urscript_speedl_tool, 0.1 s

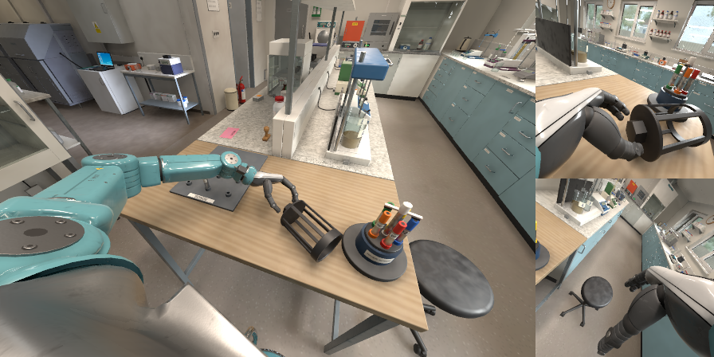R 550 201 -18, 0 100 0, 56 0 83, 96, tips 15 -12 123, 21 106 124, 4 106 125. L 59 451 385, 49 57 -66, -80 0 -59, 56, tips 15 -11 124, 24 -82 125, 6 -82 125. Base. Head 34 42. Camera 516, 0 67 75, 100 0 0

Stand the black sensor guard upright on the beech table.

speedl(in_tool([0.000, 0.000, 0.000, 0.00, 0.00, 0.00]), a=5) # right
rq_move(0) # right
set_thumb([0.000, 0.000, 0.000]) # right
set_index([0.000, 0.000, 0.000]) # right
set_middle([0.000, 0.000, 0.000]) # right
speedl(in_tool([-0.003, -0.004, 0.047, 0.00, 0.00, 0.00]), a=5) # left
rq_move(107) # left
set_thumb([0.000, 0.000, 0.000]) # left
set_index([0.000, 0.000, 0.000]) # left
set_middle([0.000, 0.000, 0.000]) # left
set_base([0.000, 0.000, 0.00])
set_head([0.00, 0.00])
